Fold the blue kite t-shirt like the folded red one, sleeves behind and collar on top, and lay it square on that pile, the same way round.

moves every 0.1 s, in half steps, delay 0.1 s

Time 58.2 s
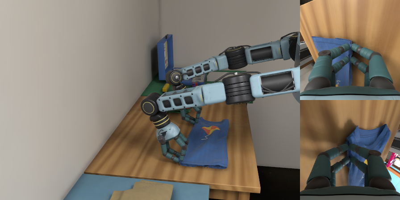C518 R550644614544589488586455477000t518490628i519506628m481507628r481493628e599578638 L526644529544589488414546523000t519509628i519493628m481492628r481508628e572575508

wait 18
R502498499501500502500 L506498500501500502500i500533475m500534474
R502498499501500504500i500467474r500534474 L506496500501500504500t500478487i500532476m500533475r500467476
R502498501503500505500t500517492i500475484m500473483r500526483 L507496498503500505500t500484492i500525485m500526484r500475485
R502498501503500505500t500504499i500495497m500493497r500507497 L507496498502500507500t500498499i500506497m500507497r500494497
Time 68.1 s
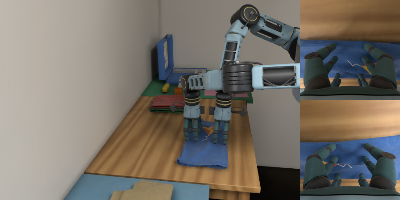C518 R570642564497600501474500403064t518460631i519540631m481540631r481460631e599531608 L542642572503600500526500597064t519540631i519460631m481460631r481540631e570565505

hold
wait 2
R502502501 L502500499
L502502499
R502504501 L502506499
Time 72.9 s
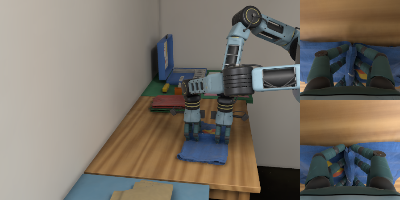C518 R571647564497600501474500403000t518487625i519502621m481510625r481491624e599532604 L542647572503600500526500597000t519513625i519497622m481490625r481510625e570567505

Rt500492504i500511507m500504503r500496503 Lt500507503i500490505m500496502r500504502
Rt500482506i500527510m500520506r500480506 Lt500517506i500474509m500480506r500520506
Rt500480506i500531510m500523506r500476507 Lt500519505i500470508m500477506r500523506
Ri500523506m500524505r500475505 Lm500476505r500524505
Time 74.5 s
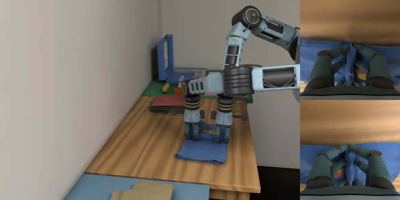C518 R571647564497600501474500403000t518488628i519504626m481511628r481490628e599532604 L542646572503600500526499597003t519513628i519494626m481490627r481511628e570567505

Rt500498502i500505504m500500502r500500502 Lt500501502i500496503m500499502r500501502
Ri500505503m500501502r500499502 Li500496503m500498502r500502502
Lt500502502i500496503
R502506501t500496501i500506501m500504501r500496501 Lt500504501i500494502m500496502r500504502
Rt500491502i500512502m500509502r500490502 Lt500509501i500488502m500490502r500510502
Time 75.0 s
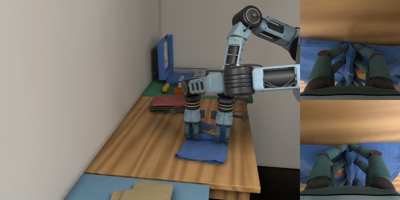C518 R571646564496600501474500403006t518487629i519509629m481512629r481489629e599531604 L543646572503600500526499597006t519513630i519491629m481489629r481512629e570567505

Rt500488502i500516502m500513502r500486502 L502506499t500512501i500484502m500486502r500514502
Rt500488502i500515502m500514502r500485503 Lt500512501i500484502m500486502r500514502
R501506502t500490501i500513501m500513502r500486502 L501506498t500509501i500485502m500486502r500513502
Rt500492501i500511501m500512502r500487502 Lt500507500i500487501m500488501r500511501
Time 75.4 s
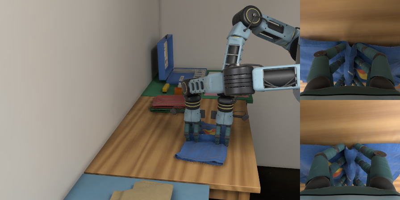C518 R571646564496600501474500403028t518477631i519522631m481521630r481480630e599531604 L543646572503600500526499597029t519524631i519480630m481479630r481521630e570567505

R501506502t501493500m500510501r500488501 Lt500504500i500489501m500490501r500510501
Rt500497500i500504500m500505501r500494501 L500506500t500499500i500496501m500496501r500503501
Rt500509498i500487497m500488497r500511498 Lt500490498i500514497m500514497r500486497
R500504500t500521494i500470490m500471490r500529490 Lt500478493i500532488m500532488r500468488
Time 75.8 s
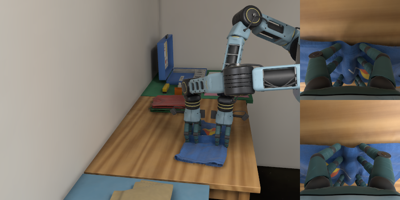C518 R571646564496600501474500403042t519471631i519529631m481527631r481473630e599531604 L543646572503600500526500597039t519528631i519472630m481473630r481527631e570567505

Rt500530487i500457478m500458478r500542478 Lt500470487i500544476m500544476r500456476
R500504500t500526488i500463479m500463478r500537478 Lt500477490i500534481m500534481r500466481
Rt500513495i500482491m500475487r500525487 Lt500488496i500517492m500522489r500477489
R504502499t500508499i500490497m500483493r500517493 L504502499t500494499i500509498m500514495r500485495
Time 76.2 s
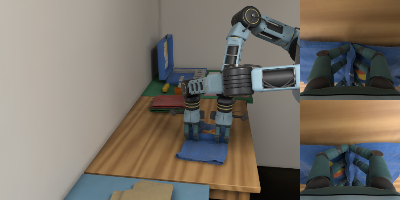C518 R571647564497600501474500403000t519490625i519505624m481510626r481490626e599532604 L542647572503600500526500597001t519511626i519495624m481491626r481509626e570567505

Rt500502501i500498501m500491498r500509498 Lt500498501i500503501m500507499r500492498
R502504501t500500502i500501502m500495500r500506500 Lt500500502i500500502m500504500r500496500
R502506501t500499501i500503502m500497500r500503500 L502506501t500501501i500497502m500502500r500498500
Rt500498502i500504503m500499501r500502501 Lt500501501i500497502m500501501r500499501
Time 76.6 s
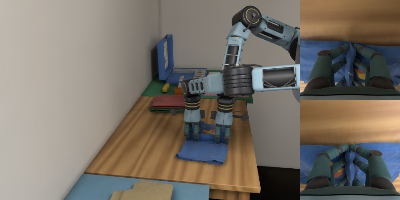C518 R571646564496600501474500403001t519489628i519506627m481511628r481490628e599531604 L542646572503600500526499597003t519512629i519493627m481489628r481510628e570567505

Ri500505503m500499501r500501501 Lt500501501i500496502m500500501r500500501
R502506501t500498501m500500501r500500501 Lt500502501i500496502r500501501
Rt500497501i500505501m500502501r500498501 L501506498t500503501i500495502m500498501r500502501
R502506501t500494502i500507502m500505502r500494502 Lt500505502i500492503m500494502r500506502
Rt500493502i500510502m500508502r500491502 Lt500506501i500490502m500492502r500509502
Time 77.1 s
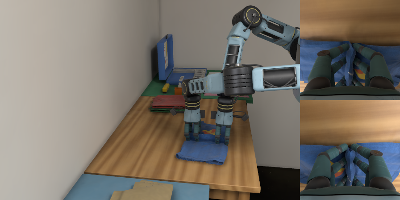C518 R571646564496600501474500403007t519487630i519511629m481512629r481489629e599531603 L543646572503600500526499597007t519514629i519490629m481488629r481511629e570567505

Rt500493501i500509502m500509502r500491502 L502506501t500506501i500489502m500491502r500509502
R501506502t500493501i500508501m500509502r500490502 L502506501t500506501i500489502m500491502r500509502
R501506502t500494501i500507501m500509502r500491502 Li500490502m500492502r500509502
Rt500495501i500506501m500508502r500491502 Lt499503501i500491502m500492502r500508502
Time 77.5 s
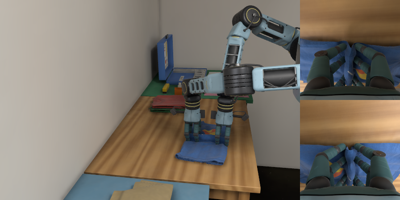C518 R571646564496600501474500403021t519481631i519518630m481517630r481484630e599531604 L543646572503600500526500597021t519520631i519483630m481483630r481517630e570567505

R502504501t500498501i500503501m500505502r500495502 L501506498t499499501i500497502m500497502r500503502
Rt500508497i500487496m500489496r500510497 Lt500491497i500512496m500512496r500488496
Rt500520492i500471487m500472487r500527488 L501506498t500480492i500529487m500529487r500471487
Rt500528486i500460475m500460475r500539476 Lt500473486i500539477m500538477r500461476
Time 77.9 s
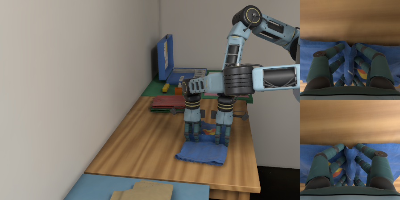C518 R571646564496600501474500403017t519483630i519516630m481515630r481484629e599531604 L542646572503600500526500597015t518516630i519485629m481485629r481515630e570567505

Ri500469479m500468479r500532479 L502502501t500482491i500527484m500528484r500472483
R502502501t500515493i500478487m500473484r500528484 Lt500487494i500520489m500523487r500476487
R502504501t500512495i500481490m500476487r500525487 L502502501t500489496i500517492m500520490r500479490
Rt500511496i500484492m500479489r500522489 L502504501t500491497i500514494m500517492r500482492
Rt500509497i500486494m500481491r500520491 Lt500492497i500512495m500515493r500484493
Rt500507498i500490495m500484493r500516493 L502506501t500494498i500508497m500512496r500488495
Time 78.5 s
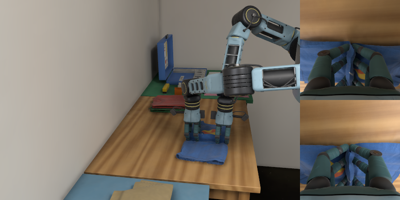C518 R571646564496600501474500403000t519490628i519506627m481510628r481490628e599531604 L542646572503600500526500597001t518510628i519493627m481490628r481510629e570567505

R502506501t500505499i500493498m500488496r500512496 Lt500497500i500504499m500508498r500492498
Rt500502500i500497500m500492498r500508498 Lt500499500i500501500m500504499r500495499
Ri500497499 Li500502500m500505499
Rt500507497i500490495m500485494r500515494 Lt500494498i500509497m500512496r500488495
R502506501t500509496i500488494m500483492r500517492 Lt500491496i500513494m500516493r500484492
Rt500516492i500478486m500473484r500527484 Lt500483491i500524485m500528484r500472483
R502504501t500521488i500472480m500466477r500534477 L502506499t500477486i500532476m500535475r500464474
Rt500523486i500469476m500464473r500537473 Lt500476485i500533475m500536473r500463473
Rt500523486m500463473 L502504501r500463472
R502506501i500468475m500463472r500537472 Lm500536473
hold
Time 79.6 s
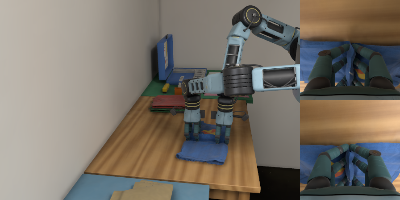C518 R571646564496600501474500403000t519491628i519505627m481509629r481490629e599531603 L543646572503600500526500597000t518510629i519493628m481491629r481509629e570567505

R502504501 L502506499
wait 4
R502502501 L502504501
R500500500 L500500500
R499494502 L500494500
R499486502 L500488500
R499478502 L500478500
R498472499 L499472502
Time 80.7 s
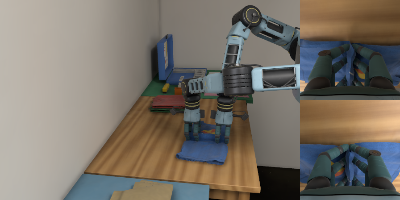C518 R571645564497600501474500403000t519491628i519505627m481509629r481490629e599530604 L542645572503600500526500597000t518510629i519493628m481491629r481509629e570566505

R498466501 L499464502
R498462501 L498460501
R498456501 L496456501
R498452501 L496454501
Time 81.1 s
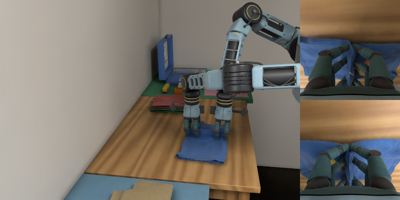C518 R570640564497600500474500403000t519491628i519505627m481509629r481490629e601527607 L542640572503600500526500597000t518510629i519493628m481491629r481509629e570563504

R497448503 L496448501
R495446503 L496444501
R495444503 L495442503
R495442503 L495440503
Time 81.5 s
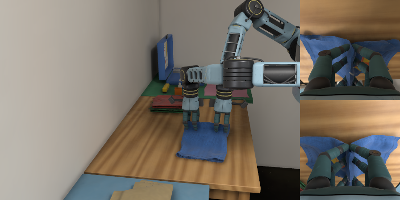C518 R569631564497600500474500403000t519491628i519505627m481509629r481490629e603523610 L540631572503600500526500597000t518510629i519493628m481491629r481509629e570560504

R496440501 L495440503
R495438503 L495438503
R495436503 L495438503
R493436502 L495436503
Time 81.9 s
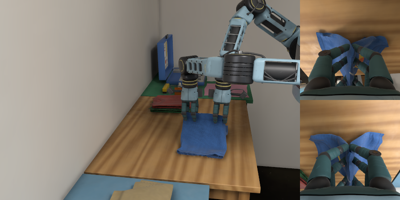C518 R568621565497600500474500403000t519491628i519505627m481509629r481490629e606518613 L539622572503600500526500597000t518510629i519493628m481491629r481509629e570555504

R493436502 L493436502
R493438502 L493436502498500499500
R495440503 L493438502
R495440503 L495440503
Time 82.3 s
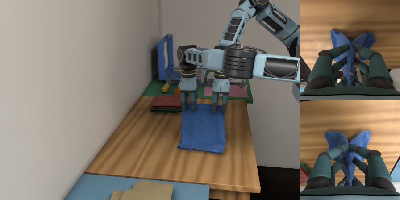C518 R567611565497600500474500403000t519491628i519505627m481509629r481490629e609515616 L538611573503600499526500597000t518510629i519493628m481491629r481509629e570551505

R495444503 L496442501
R496444501 L496446501
R494448500 L496448501
R496452501 L496452501
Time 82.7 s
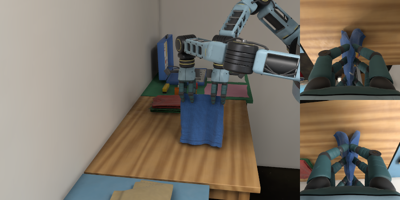C518 R566602566497600500474500403000t519491628i519505627m481509629r481490629e612513618 L537602573503600499526500597000t518510629i519493628m481491629r481509629e571547506

R496458501 L498456501
R498462501 L498460501
R498468501 L498468501
R498472501 L498474501
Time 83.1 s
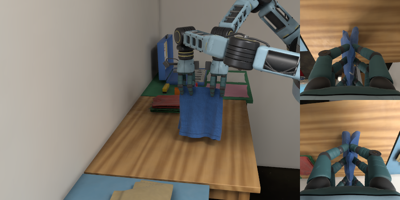C518 R565595566497600500474500403000t519491628i519505627m481509629r481490629e613511619 L536595573503600499526500597000t518510629i519493628m481491629r481509629e572545508

R500480500 L500480500
R500486500 L500486500
hold
hold
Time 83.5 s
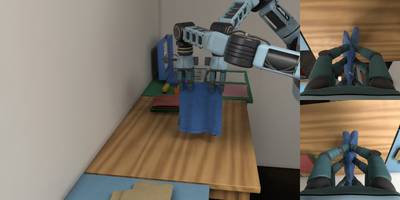C518 R564592566497600500474500403000t519491628i519505627m481509629r481490629e614511620 L535592574503600499526500597000t518510629i519493628m481491629r481509629e572544508

hold
R502498501 L502498499
hold
hold
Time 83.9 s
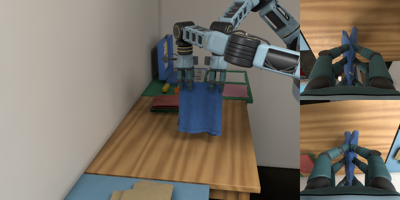C518 R564592566497600501474500403000t519491628i519505627m481509629r481490629e614511620 L535592574503600499526500597000t518510629i519493628m481491629r481509629e572544508

hold
hold
hold
hold
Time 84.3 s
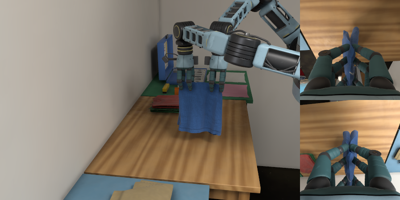C518 R564592566497600501474500403000t519491628i519505627m481509629r481490629e614511620 L535592574503600499526500597000t518510629i519493628m481491629r481509629e572544508

hold
hold
hold
hold
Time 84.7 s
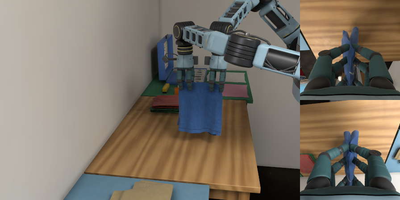C518 R564592566497600501474500403000t519491628i519505627m481509629r481490629e614511620 L535592574503600499526500597000t518510629i519493628m481491629r481509629e572544508

hold
hold
hold
hold
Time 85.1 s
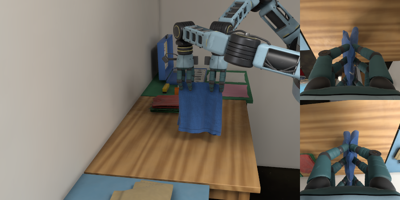C518 R564592566497600501474500403000t519491628i519505627m481509629r481490629e614511620 L535592574503600499526500597000t518510629i519493628m481491629r481509629e572544508

hold
hold
hold
hold
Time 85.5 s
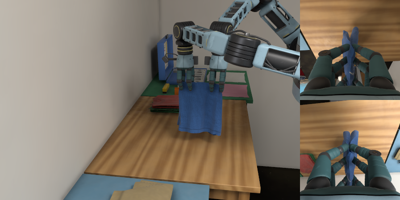C518 R564592566497600501474500403000t519491628i519505627m481509629r481490629e614511620 L535592574503600499526500597000t518510629i519493628m481491629r481509629e572544508

hold
R504498501502496501500 L502498499502496501500
R503498505502494501500 L502496499502492501500
R504496509502490501500 L502496499500488500500
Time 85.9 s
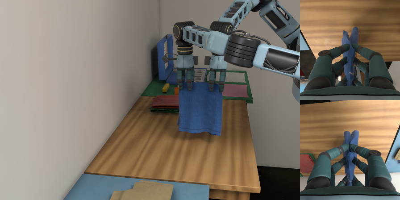C518 R564592566497600501476500403000t519491628i519505627m481509629r481490629e614511620 L535592573503600499524500597000t518510629i519493628m481491629r481509629e572544508

R503496513500486500500 L501496498500486500500
R504496516500480500500 L501496496500482500500
R505496520500476500500 L501494496500478500500
R504494522500474500500 L502494494500474500500
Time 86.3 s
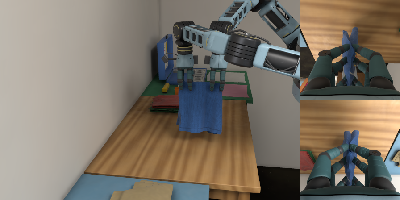C518 R564591569497600501486500401000t519491628i519505627m481509629r481490629e614511622 L535591573503600500515500599000t518510629i519493628m481491629r481509629e572543508

R503494526500472500500 L502494494500470500500
R503494528500468500500 L502494494500468500500
R502492532500464500500 L502492492500464500500
R501492533502462501500 L504492493500462500500
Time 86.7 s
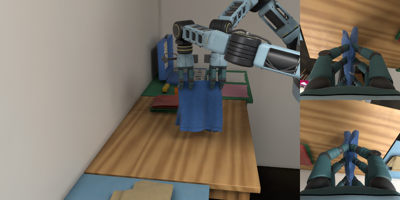C518 R565590573497600500503500400000t519491628i519505627m481509629r481490629e615512628 L535590572503600500497500600000t518510629i519493628m481491629r481509629e572543507

R501492535502460501500 L504492493500460500500
R499492535502458501500 L506492491500458500500
R498492537500456500500 L506492491500456500500
R496492538500454500500 L510490492498454499500
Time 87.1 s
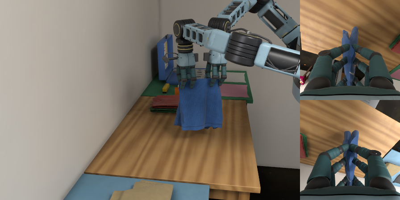C518 R564589579497600500526500403000t519491628i519505627m481509629r481490629e616513634 L535589571503600501474500597000t518510629i519494628m481491629r481509629e572542504

R494490538500452500500 L512490493498452499500e504484493
R492490539502452501500 L512490493500452500500
R492490539502452501500 L514490493500450500500
R490490539502450501500 L517490492500450500500
